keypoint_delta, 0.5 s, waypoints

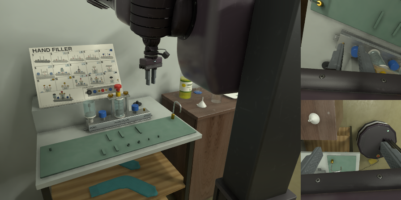R 428 169 1003, 0 100 -1, 54 -1 -84, 110. L 4 301 953, -1 100 0, -71 -1 -70, 26. Camera 531, 0 39 92, 100 -1 0

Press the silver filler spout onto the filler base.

R500500500 L610545522492499511507499491
